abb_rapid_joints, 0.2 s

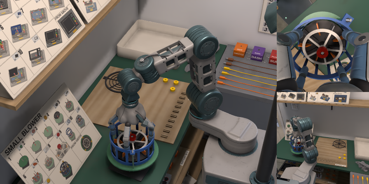R joints 14 -59 0 114 0 66 37, 444 181 1020, 0 0 -100, 99 14 0, 128, tips 0 -75 159, 73 0 159, 0 73 158, -74 0 159. Torso joints 590. Base. Camera -26 1258 2218, 29 -71 -64, -93 -36 -2
MoveAbsJ [13.8,-58.5,0.1,113.7,0.0,66.3,36.7], vmax, fine, tool0;
g_MoveTo 128.5;
Set_thumb [0.0,-74.7,158.7];
Set_index [73.1,0.0,158.5];
Set_middle [0.0,72.8,158.4];
Set_ring [-74.3,0.0,158.7];
Set_torso [590.5];
Set_base [0.0,0.0,0.0];

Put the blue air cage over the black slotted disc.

MoveAbsJ [13.8,-58.6,0.4,114.3,0.0,65.3,36.8], vmax, fine, tool0;
g_MoveTo 143.6;
Set_thumb [0.0,-72.7,156.7];
Set_index [78.1,0.0,156.5];
Set_middle [0.0,77.8,156.4];
Set_ring [-74.3,0.0,156.7];
